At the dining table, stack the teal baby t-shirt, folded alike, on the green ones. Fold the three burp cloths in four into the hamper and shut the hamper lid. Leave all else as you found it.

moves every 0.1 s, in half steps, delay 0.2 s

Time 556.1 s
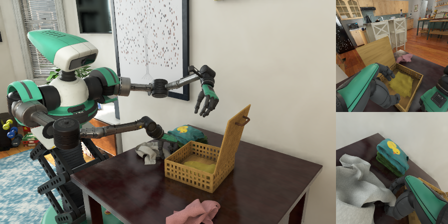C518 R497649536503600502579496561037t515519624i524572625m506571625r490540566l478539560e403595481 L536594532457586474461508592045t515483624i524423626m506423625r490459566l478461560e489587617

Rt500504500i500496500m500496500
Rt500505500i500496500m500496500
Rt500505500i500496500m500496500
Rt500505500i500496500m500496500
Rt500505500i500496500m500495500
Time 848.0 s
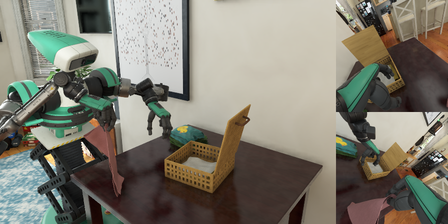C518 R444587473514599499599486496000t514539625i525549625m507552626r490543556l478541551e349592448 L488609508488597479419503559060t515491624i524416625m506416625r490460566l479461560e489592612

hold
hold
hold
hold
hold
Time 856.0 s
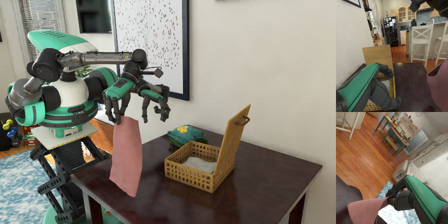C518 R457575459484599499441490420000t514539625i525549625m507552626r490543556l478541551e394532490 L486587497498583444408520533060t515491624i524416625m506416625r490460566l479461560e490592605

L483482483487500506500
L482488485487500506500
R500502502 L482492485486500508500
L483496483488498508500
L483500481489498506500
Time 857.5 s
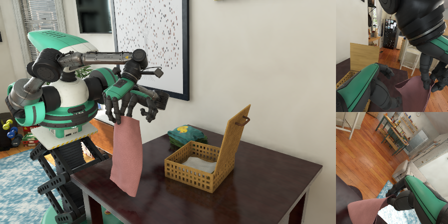C518 R457575459484599499441490420000t514539625i525549625m507552626r490543556l478541551e394532490 L473581477489566426405515528060t515491624i524416625m506416625r490460566l479461560e488596587

L493512482
L494510487
hold
hold
hold
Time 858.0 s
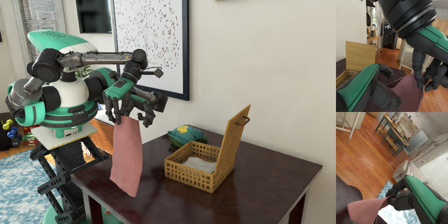C518 R457575459484599499441490420000t514539625i525549625m507552626r490543556l478541551e394533490 L471583472489566426405515528060t515491624i524416625m506416625r490460566l479461560e486597582

Lt500493500i500506500m500505500
hold
Lm500505500
Lt500496500i500504500m500505500
Lt500496500i500504500m500505500
Li500504500m500505500
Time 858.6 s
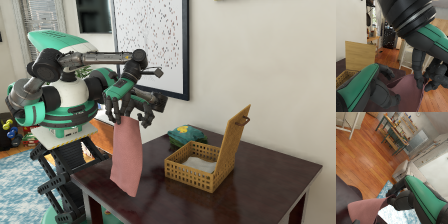C518 R457575459484599499441490420000t514539625i525549625m507552626r490543556l478541551e394533490 L471583471489566426405515528048t515485624i524422625m506421625r490460566l479461560e486597582

Lt500497500i500504500m500505500
Lt500497500i500504500m500505500
Lt500497500i500504500m500505500
Lt500496500i500504500m500505500
Li500504500m500505500
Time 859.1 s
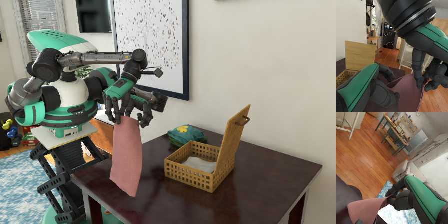C518 R457575459484599499441490420000t514539625i525549625m507552626r490543556l478541551e394533490 L471583471489566426405515528037t515480624i524428625m506429625r490460566l479461560e486597582

Lt500496500i500504500m500505500
Lt500496500i500504500m500505500
Li500504500m500505500
Lt500496500i500504500m500505500
Lt499496500i500504500m500505500
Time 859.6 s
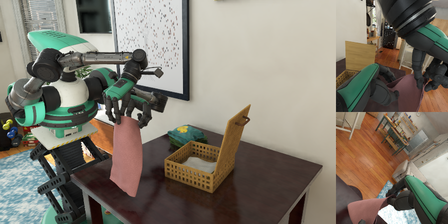C518 R457575459484599499441490420000t514539625i525549625m507552626r490543556l478541551e394533490 L471583471489566426405515528023t516474624i524435625m506438625r490460566l479461560e486597582

Lt499496500i500504500m500505500
Lt500496500i500504500m500506499
Lt500496500i500504500m500506499
Lt500496500i500504500m500505500
Lt500496500i500504500m500504500
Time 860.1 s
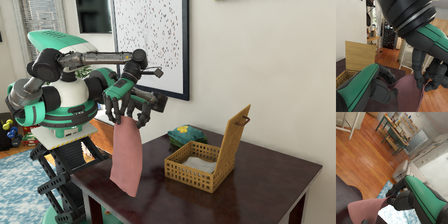C518 R457575459484599499441490420000t514539625i525549625m507552626r490543556l478541551e394533490 L471583471489566426405515528011t515469624i524440625m506445625r490460566l479461560e486597582

Lt500496500i500504500m500504500
Lt500496500i500505500m500504500
Lt500495500i500505500
Lt500493499i500505499
Lt500497499i500506499
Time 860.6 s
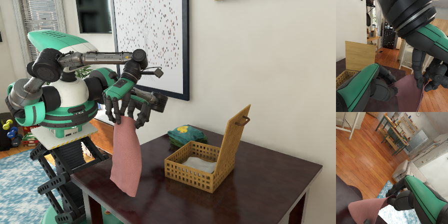C518 R457575459484599499441490420000t514539625i525549625m507552626r490543556l478541551e394533490 L471583471489566426405515528002t515466625i524447626m507451626r490460566l479461560e486597582

Lt501490497i499504499m499506497r500500499l500500499
Lt501483494i497506497m499509495r500500497l500500498
Lt502477492i497508496m498511494l501500497
Lr500500497l501499497
Lr500500497
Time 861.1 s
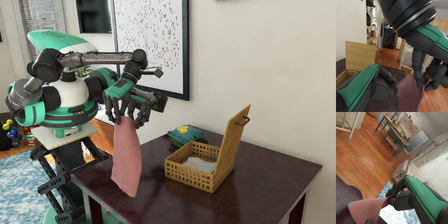C518 R457575459484599499441490420000t514539625i525549625m507552626r490543556l478541551e394533490 L471583471489566426405515528000t515465625i524450625m507451627r490460564l478461558e486597582

Lr500500497l501499498
Lt501482493r500500497l500500498
Lr500500497l500500498
Ll500500498
Lr500499498l500499498
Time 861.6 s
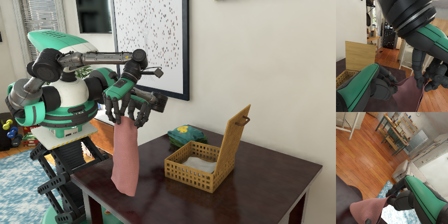C518 R457575459484599499441490420000t514539625i525549625m507552626r490543556l478541551e394533490 L471583471489566426405515528000t516462624i525449625m503455624r490460561l479460555e486597582

Lr500499498l500499498
hold
Lr499499499l500499499
hold
Lr499499499
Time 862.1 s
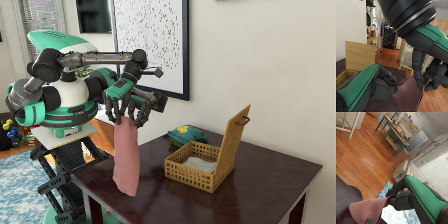C518 R457575459484599499441490420000t514539625i525549625m507552626r490543556l478541551e394533490 L471583471489566426405515528000t516462624i525449625m503455624r491459557l479459552e486597582

Lr500498499
hold
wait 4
R498500500500496498500 L500500500
R498498500499492496500 L500500500498502500500
R498496500499490494500 L500498500498502498500
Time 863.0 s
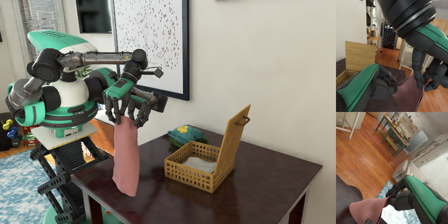C518 R457575459484599499442490419000t514539625i525549625m507552626r490543556l478541551e394533490 L471583471489566426405515528000t516462624i525449625m503455624r490457556l478458551e486597582

R500496502499486492500e475486483 L502496502498502498500
R500494502500484490500 L504494503496502497500
R502494502500482488500 L504494503496504497500
R503494505498480487500e467484482 L505494505496504497500
R503494505498480487500 L507494505496504497500
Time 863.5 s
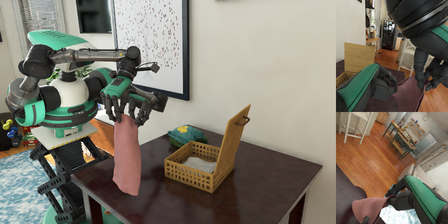C518 R457574459492600497451494413000t514539625i525549625m507552626r490543556l478541551e389529486 L472582472488565425406517529000t516462624i525449625m503455624r490457556l478458551e486597583

R504494503500482490500e471494479 L507494505497504495500
R503494505500482490500 L507494507497504495500
R505496505500482488500e473496479 L509494508496504497500
R505494505500482488500e474502475 L509492508496504497500
R505494505500482488500 L509492508
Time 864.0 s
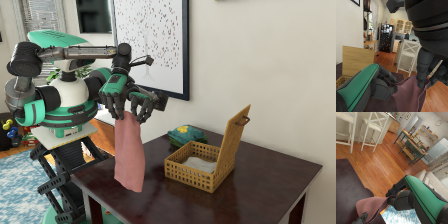C518 R459572460503600496468498405000t514539625i525549625m507552626r490543556l478541551e380526481 L474580473487563423408521532000t516462624i525449626m503455624r490457556l478458551e487597586

R507496507498480487500 L509494508496504497500
R507494507498480489500 L510492510496504497500
R509494508500482490500 L512492512496504497500
R509494506500482488500 L512492510497504495500
R507496507500482488500 L512492510e507488519
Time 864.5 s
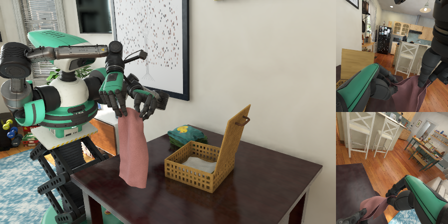C518 R461570461514599497483499401000t514539625i525549625m507552626r490543556l478541551e373526476 L476577475486561422409524535000t516462624i525449626m503455624r490457556l478458551e488597591

R507494507498482489500 L510492510498504498500
R509494508496480489500e482506485 L512490510498506498500
R512494510494480489500e487514479 L514490513502508500500
R512494510494482491500e491510484 L516490513506508501500
R514494513492482490500 L518488513506510501500
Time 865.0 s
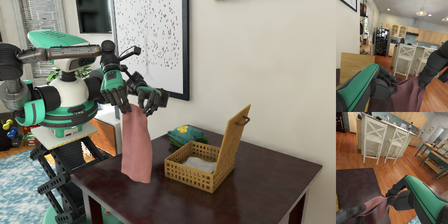C518 R465568464526597499503498400000t514539625i525549625m507552626r490543556l478541551e367526472 L480574478484560422412527538000t516462624i525449626m503456624r490457556l478458551e489596596

R516494515492482490500 L521486518506510501500
R517494517492482490500 L523486520508510501500
R518494515491484492500 L521486518506508501500
R512496510495490495500 L512492512504506501500
hold
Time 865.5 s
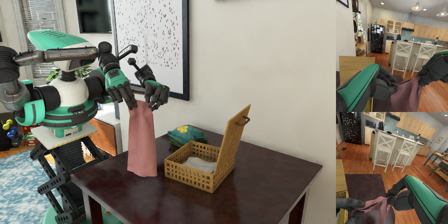C518 R469565467534594497519489402000t514539625i525549625m507552626r490543556l478541551e365528469 L485570483477565427415523548000t516462624i525449626m503456624r490457556l478458551e490592601

hold
hold
hold
hold
R509498508495492495500 L510494510502504500500
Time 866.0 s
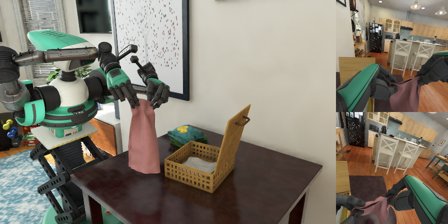C518 R471565468536593496522488403000t514539625i525549625m507552626r490543556l478541551e365528469 L486569484475565429416522550000t516462624i525449626m503456624r490457556l478458551e490591602

R520494516491484492500 L521488518506508501500
R522494522491482492500 L526486523506510501500
R524494523492482490500 L528486525506510501500
R524496523492482490500 L528486525508510501500
R524496523492482490500e503496507 L528488525508510503500
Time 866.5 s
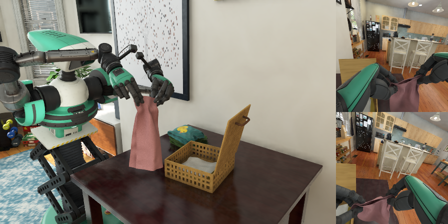C518 R475563472541591495531481407000t514539625i525549625m507552626r490543556l478541551e365528469 L490567488471568433419520555000t516462624i525449626m503456624r490457556l478458551e491589604

R526496523492482490500 L528492525506510503500
R526496523492482490500 L528494525506508501500
R526498523492482490500 L528494525506508501500
R527500521492482490500 L528496523508510499500
R527502521489484496500 L528498523511508496500
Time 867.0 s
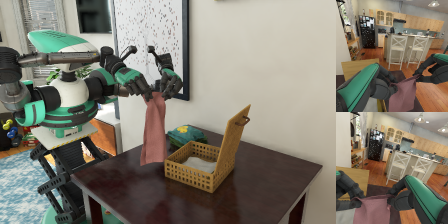C518 R483562478550587496544471415000t514539625i525549625m507552626r490543556l478541551e367529469 L498564495464571440424514563000t516462624i525449626m503456624r490457556l478458551e491587607

R528502523488488500500 L526500523514504492500
R528502523487492504500e526490523 L526500523516502491500e502474498
R530502524487492504500e528490525 L528500523516502489500
R530502526487492504500e530494526 L530500526516502489500
R532506526487492506500 L528502523518502489500
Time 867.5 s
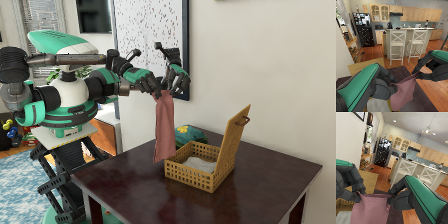C518 R491561484551586493554462425000t514539625i525549625m507552626r490543556l478541551e372529472 L505563502465580451428510569000t516462624i525449625m503456624r490457556l478458551e491583608

R534504524487492506500e535508519 L528502523519502487500
R534504526487492506500e536516513 L530500524517502487500
R532504528487492506500 L532500524516502489500
R534506528487492504500 L532500526518502489500
R536506527487490504500 L532500526517502487500
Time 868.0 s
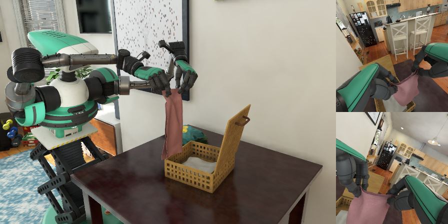C518 R499562490547587487561457434000t514539625i525549625m507552626r490543556l478541551e382530477 L513563508472589463430507571000t516462624i525449626m503456624r490457556l478458551e492578607

R536506527487490506500 L532500526517502487500
R534506526489492504500 L530502524516502489500
R530508524489494502500 L527500521514502490500
R523506518491496503500 L522502516512502492500
R516504513493496503500 L516500513507500493500
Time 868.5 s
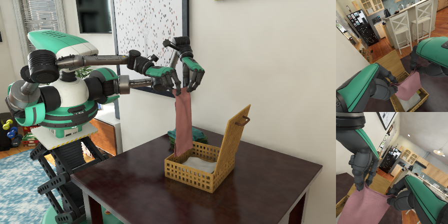C518 R509564498544587480569453445000t514539625i525549625m507552626r490543556l478541551e391533484 L523563516482596480432503574000t516462624i525448626m503456624r490457556l478458551e492574605

R507504507 L509502508505500497500
hold
hold
hold
hold
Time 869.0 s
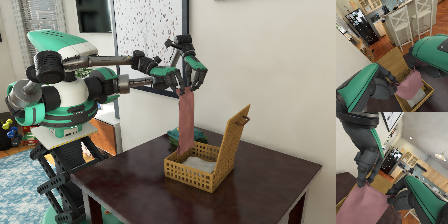C518 R512564500543587477571452449000t514539625i525549625m507552626r490543556l478541551e395534488 L526563519485598485433501574000t516462624i525448626m503456624r490457556l478458551e492572604

hold
hold
hold
hold
hold
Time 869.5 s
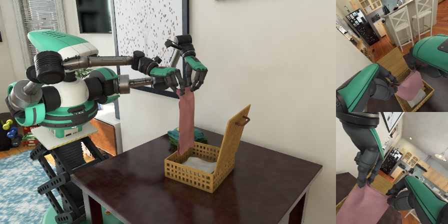C518 R512564500543587477571452449000t514539625i525549625m507552626r490543556l478541551e395534488 L526563519486598485433501574000t516462624i525448626m503456624r490457556l478458551e492572604

hold
hold
hold
R498506502e501506494 L495504503
R495510503e502510490 L493508505
R491516504e500510488 L491512506
